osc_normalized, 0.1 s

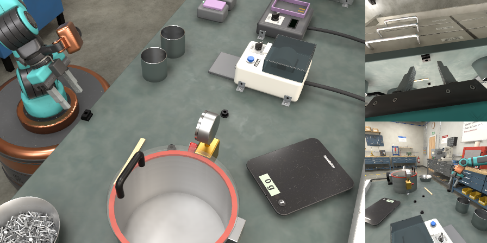R 553 125 72, 29 37 -88, -78 62 0, 56. Camera 1370 156 818, -63 23 -74, 34 94 0

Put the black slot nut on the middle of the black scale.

[0.002, 0.009, -0.007, 0.000, 0.000, 0.000, -0.02]
